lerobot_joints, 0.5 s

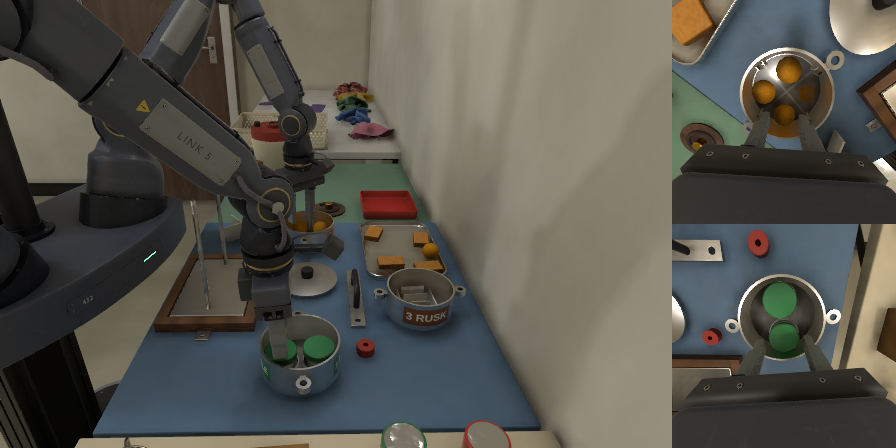R joints -16 53 7 96 -38 42 26, 477 -28 71, 5 2 -100, 43 -90 0, 54. L joints 29 27 -3 119 -35 28 -31, 343 378 62, 1 0 -100, -50 -86 -1, 40. Torso joints 491. Base. Camera 704 -469 502, -27 85 -45, 95 31 1
{"right_j1.pos": -16.3, "right_j2.pos": 53.4, "right_j3.pos": 6.6, "right_j4.pos": 95.7, "right_j5.pos": -37.9, "right_j6.pos": 41.6, "right_j7.pos": 25.6, "right_grip.pos": 49, "left_j1.pos": 28.5, "left_j2.pos": 26.6, "left_j3.pos": -3.3, "left_j4.pos": 119.1, "left_j5.pos": -35.3, "left_j6.pos": 27.5, "left_j7.pos": -31.2, "left_grip.pos": 37, "t1.pos": 491.3, "forward.pos": 0.0, "left.pos": 0.0, "turn_left.pos": 0.0}

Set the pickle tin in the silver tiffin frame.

{"right_j1.pos": -12.1, "right_j2.pos": 53.4, "right_j3.pos": 16.1, "right_j4.pos": 89.5, "right_j5.pos": -40.8, "right_j6.pos": 51.7, "right_j7.pos": -1.0, "right_grip.pos": 49, "left_j1.pos": 24.1, "left_j2.pos": 29.0, "left_j3.pos": -1.6, "left_j4.pos": 107.2, "left_j5.pos": -28.1, "left_j6.pos": 36.7, "left_j7.pos": -22.9, "left_grip.pos": 37, "t1.pos": 490.9, "forward.pos": 0.0, "left.pos": -0.1, "turn_left.pos": 0.0}
